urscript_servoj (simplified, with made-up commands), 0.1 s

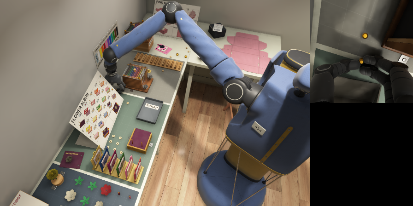R joints 28 114 -57 94 -62 19 -49, 345 -950 2, 0 0 -100, -65 76 1, 2, tips 0 -14 158, 15 14 160, -15 6 158. Torso joints 547. Base. Camera 927 -34 1204, -46 -42 -78, -68 73 1
servoj([0.4825, 1.9919, -0.9963, 1.6382, -1.0756, 0.3362, -0.8519])
rq_move(252)
set_thumb([0.000, -0.014, 0.158])
set_index([0.015, 0.014, 0.160])
set_middle([-0.015, 0.006, 0.158])
set_torso([0.547])
set_base([0.000, 0.000, 0.0000])

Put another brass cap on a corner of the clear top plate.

servoj([0.4820, 1.9978, -0.9898, 1.6392, -1.0807, 0.3417, -0.8533])
rq_move(255)
set_thumb([0.000, -0.010, 0.156])
set_index([0.015, 0.007, 0.158])
set_middle([-0.015, 0.005, 0.158])
set_base([0.000, 0.000, 0.0002])
